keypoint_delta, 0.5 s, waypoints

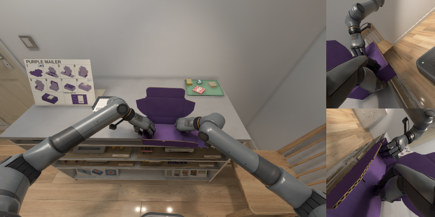R 101 579 412, -3 89 45, -98 -10 15, 0, tips 16 37 124, 24 50 125, 6 52 123, -13 51 121. L -103 572 374, 0 100 0, -100 0 8, 27, tips 17 -38 124, 27 -82 125, 6 -82 125, -15 -79 121. Base. Camera 1450, 0 71 71, 100 0 0

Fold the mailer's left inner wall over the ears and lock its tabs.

R501521502503502496503502495t504527488i499484493m500497498r500497498 L500503505521500496477500500t503475489i499518497m500510499r500506499 B500500500
